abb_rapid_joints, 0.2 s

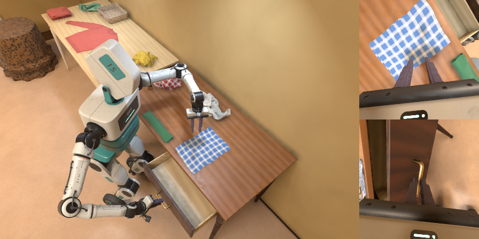R joints 35 70 -75 100 -65 22 23, 426 -233 683, 35 63 -70, -35 -60 -72, 11. L joints 88 50 -81 103 -89 88 -7, 485 203 911, 9 -14 -99, -86 -51 -1, 36. Torso joints 308. Base. Camera 691 -705 2118, -21 60 -77, 93 37 3
T_ROB_R: MoveAbsJ [34.6,70.0,-75.1,100.5,-65.1,22.2,23.0], vmax, fine, tool0;
T_ROB_R: g_MoveTo 10.7;
T_ROB_L: MoveAbsJ [87.5,49.6,-80.5,102.6,-89.1,87.9,-6.7], vmax, fine, tool0;
T_ROB_L: g_MoveTo 36.2;
Set_torso [307.7];
Set_base [0.0,0.0,0.0];

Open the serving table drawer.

T_ROB_R: MoveAbsJ [33.7,71.9,-74.5,100.8,-63.8,22.6,21.2], vmax, fine, tool0;
T_ROB_R: g_MoveTo 0.1;
T_ROB_L: MoveAbsJ [87.6,49.6,-80.5,102.8,-89.2,88.0,-6.5], vmax, fine, tool0;
